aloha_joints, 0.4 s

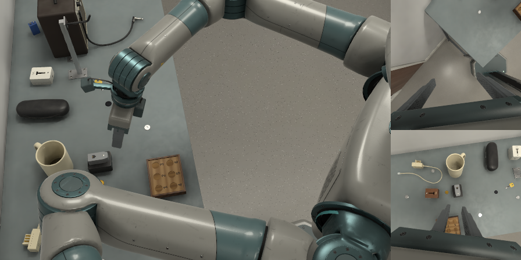R joints 88 11 -86 94 -103 85 -118, 631 74 987, 21 12 -97, 37 -93 -3, 36. L joints 92 10 65 137 70 106 30, 229 531 1098, 0 0 -100, 0 -100 0, 128. Torso joints 716. Base. Camera 178 485 1909, 27 -47 -84, -88 -47 -1
[1.598, 0.174, 1.130, 2.389, 1.226, 1.845, 0.525, 1.00, 1.539, 0.189, -1.505, 1.639, -1.802, 1.483, -2.062, 0.28, 0.716, 0.000, 0.000, 0.000]

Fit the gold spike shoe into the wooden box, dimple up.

[1.599, 0.173, 1.129, 2.390, 1.224, 1.845, 0.524, 1.00, 1.422, 0.092, -1.595, 1.512, -2.041, 1.219, -2.280, 0.23, 0.716, 0.000, 0.000, 0.000]
